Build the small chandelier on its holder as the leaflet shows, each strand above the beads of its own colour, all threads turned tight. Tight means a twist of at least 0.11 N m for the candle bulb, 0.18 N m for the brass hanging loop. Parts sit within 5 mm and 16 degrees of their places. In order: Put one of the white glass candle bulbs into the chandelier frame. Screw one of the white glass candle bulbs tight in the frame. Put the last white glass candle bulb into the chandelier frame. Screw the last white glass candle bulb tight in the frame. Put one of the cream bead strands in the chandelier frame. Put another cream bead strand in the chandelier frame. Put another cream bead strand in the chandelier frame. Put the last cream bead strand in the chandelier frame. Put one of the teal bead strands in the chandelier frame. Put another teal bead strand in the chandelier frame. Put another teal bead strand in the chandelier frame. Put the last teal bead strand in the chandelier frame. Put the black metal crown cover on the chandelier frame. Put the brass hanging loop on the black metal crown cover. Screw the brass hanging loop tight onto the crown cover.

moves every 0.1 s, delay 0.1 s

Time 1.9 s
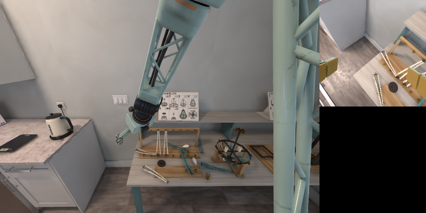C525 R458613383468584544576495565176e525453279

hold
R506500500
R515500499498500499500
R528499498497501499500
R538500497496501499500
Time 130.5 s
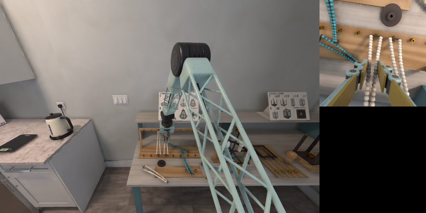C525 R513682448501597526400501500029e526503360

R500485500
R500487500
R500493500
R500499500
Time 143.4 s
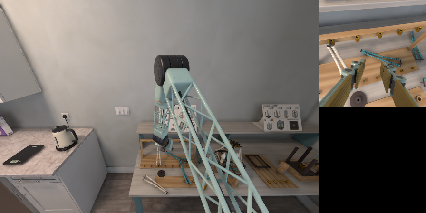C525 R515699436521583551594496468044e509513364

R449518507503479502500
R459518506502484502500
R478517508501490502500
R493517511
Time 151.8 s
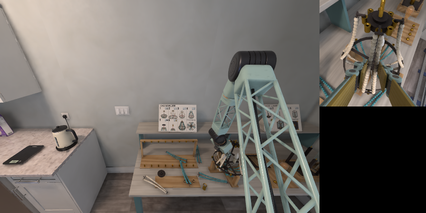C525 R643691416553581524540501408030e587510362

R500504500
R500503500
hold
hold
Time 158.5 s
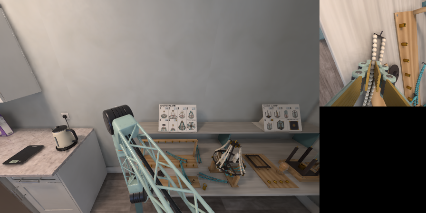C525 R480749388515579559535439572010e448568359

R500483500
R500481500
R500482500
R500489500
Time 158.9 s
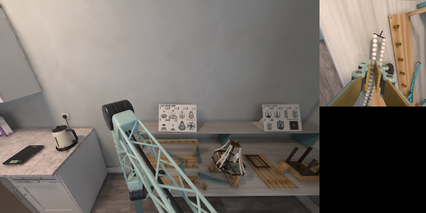C525 R480742388515579559535440572010e450561358

hold
hold
hold
R502491499
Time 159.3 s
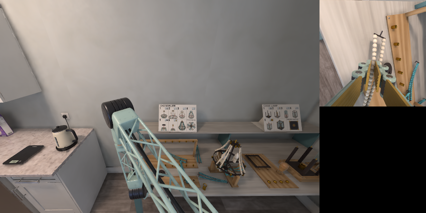C525 R480740388515579559535440572010e450558357

R507484499499501500500
R521485496496504501500
R537492494493508502500
R551497489490510502500
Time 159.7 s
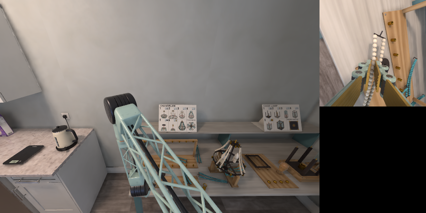C525 R485735386517581556538442572010e454552358

R559497485489512502500
R562497482488513502500
R563497480488514502500
R562496477488515502500
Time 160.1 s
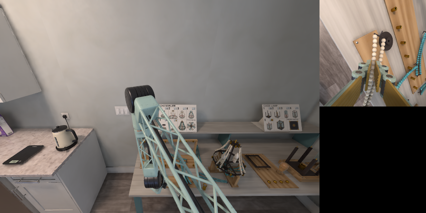C525 R509734380521589541552454572010e474545368

R562495477488515503500
R562494476488515503500
R562494477488515503500
R560494477489514503500
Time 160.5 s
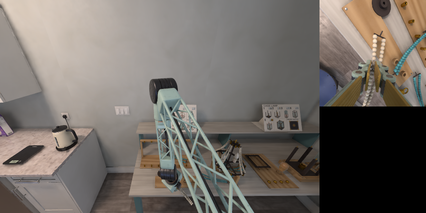C525 R534732370523595523568467566010e501538377

R558495480491514503500
R557495482492513503500
R556496483493512502500
R555496485493512503500
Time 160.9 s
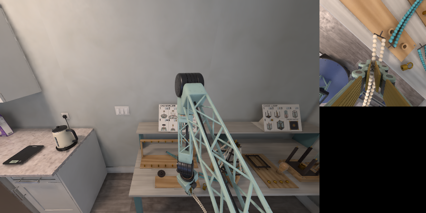C525 R557730362520598507581479555010e534532381

R554497487494512503500
R553498488495511503500
R552500489496511503500
R551500489497511504500
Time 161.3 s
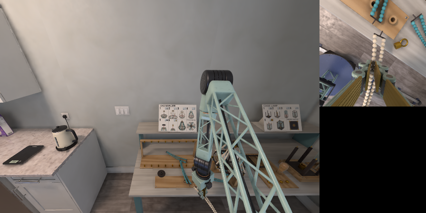C525 R579728357515599497590488543010e566529379

R551501491498511504500
R550502492499510505500
R549502492499510505500
R550502494499510505500
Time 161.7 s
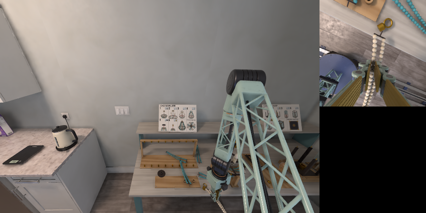C525 R600729353506600492596496529010e595527372

R550503495500511506500
R542503497500509505500
R527502499501506503500
R513500501501503501500
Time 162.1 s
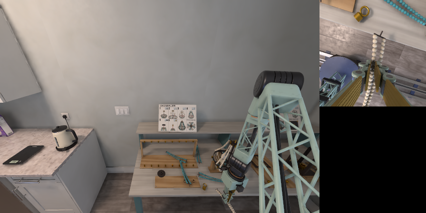C525 R618730351496600492599505516010e620528361

R507501499
R507501499500501500500
R508500499500502501500
R507501500500502502500
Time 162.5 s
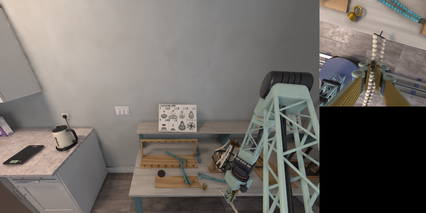C525 R622730351495600492599506513010e626528358

R509500502501502501500
R507501499501502502500
R509500501501502501500
R507501499501502502500
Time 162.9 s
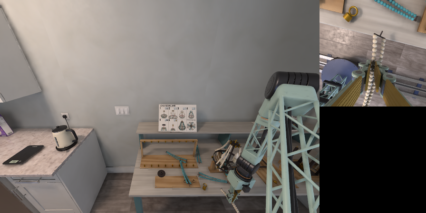C525 R625731351492599492599509510010e630528355

R509500502501502502500
R509500500
R508500500501502502500
R509500501501502501500
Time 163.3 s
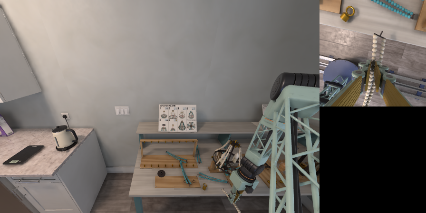C525 R629731351490599494599511508010e634529353

R510501500500502502500
R525501503501506505500
R543503504503510509500
R558503507505514513500
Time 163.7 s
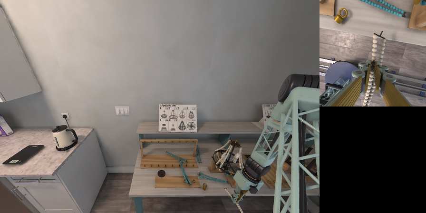C525 R636731351485599495599515501010e640530349

R565503512507515514500
R565504517508516514500
R563506522510517514500
R559507529512518514500
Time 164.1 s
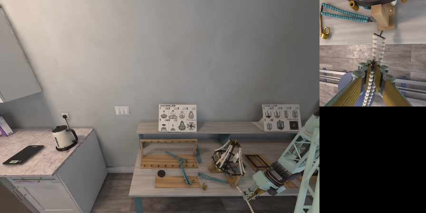C525 R661733356466594506592535483010e662538333

R555509536514519514500
R551511542515519514500
R548511546517519513500
R546511549518519512500
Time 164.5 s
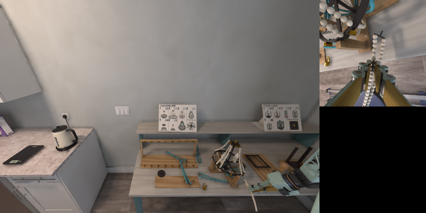C525 R683737371452583528577556469010e680557321

R544510550519519512500
R542509551520518512500
R541507551521518512500
R538505545521517510500
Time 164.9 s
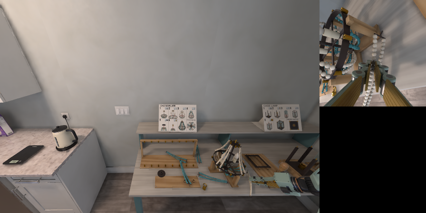C525 R701741391447565554558575468010e690581316

R533504537520515509500
R524508524515512506500
R512515513509508503500
R503515505
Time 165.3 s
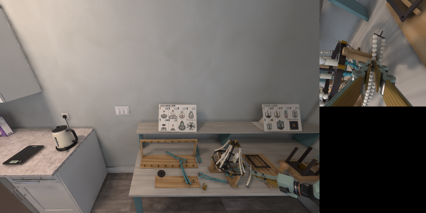C525 R713743403450546573545586476010e695605312

hold
hold
hold
R500500501
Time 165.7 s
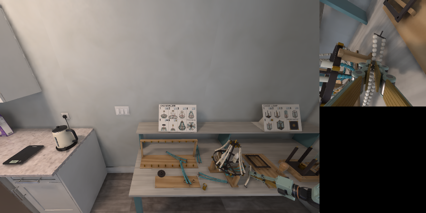C525 R713746404452544576544587477010e695610311

hold
hold
R501500501
hold
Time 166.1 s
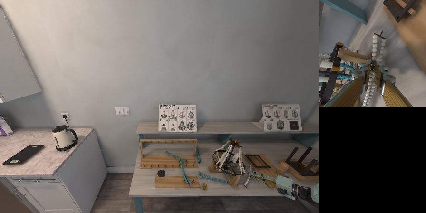C525 R713746404452545576544587477010e695610311

hold
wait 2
R499502500
R499504500501500501500
R499505500
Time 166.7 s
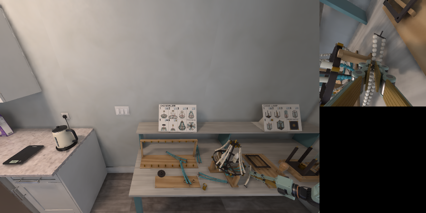C525 R713747404452545576544587477010e695610311

R500505499501500500510
R500503499500501500508
hold
hold
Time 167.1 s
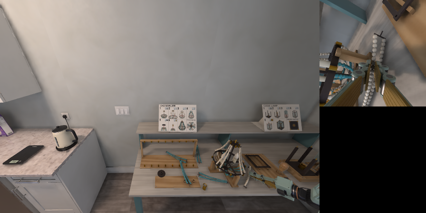C525 R713748404452543576543587478010e695613311

R500500500
hold
hold
hold
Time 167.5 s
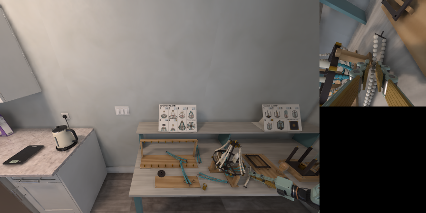C525 R713748404452544576543587477018e695613311

hold
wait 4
R500499498
R504496492
R508492486
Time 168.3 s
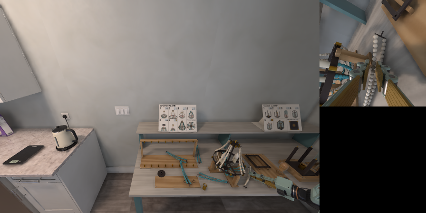C525 R713748404452544576543587477018e695612311

R509489487498504504500
R506488492496509508500
R502489498494514512500
R499491501493517514500
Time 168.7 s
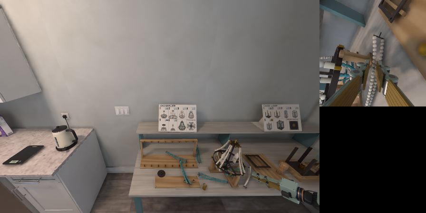C525 R716745399455543578537589472018e697608307

R497493503492518516500
R497493503492518516500
R497494501492518516500
R497494501492518516500
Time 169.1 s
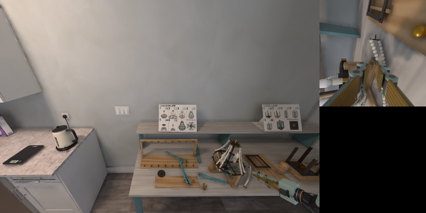C525 R715741400467543584508590457018e697598307

R495495501493518516500
R496495501493518516500
R496496500493519516500
R496496499492519515500
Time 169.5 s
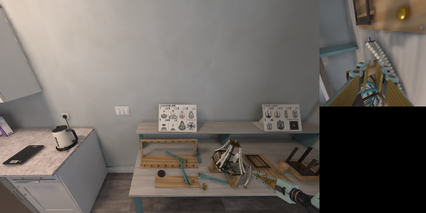C525 R713739400480545587475583451018e695590310

R495497499492519515500
R495497499493519515500
R495498499493519515500
R495498498493519515500
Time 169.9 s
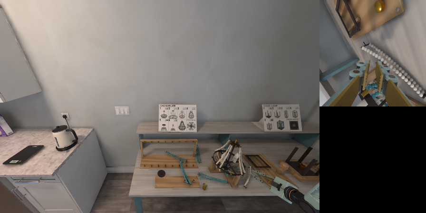C525 R712738400493550586444570455018e691580314

R495498498494520515500
R494499498494520515500
R493499497494520515500
R493498497494520515500
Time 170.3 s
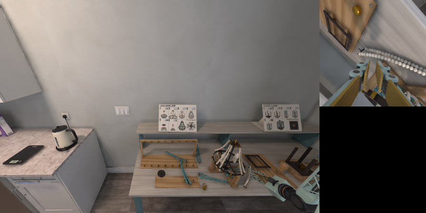C525 R710737399506557582419551470018e686572319

R492498496494521515500
R492498496494521514500
R492499495495521514500
R493500495495521514500
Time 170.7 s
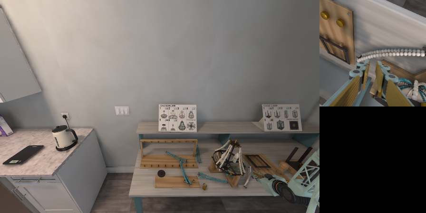C525 R707736397515565575405530493018e680564325

R493500495494522514500
R492499495494522513500
R492500494494522513500
R492500493495522513500
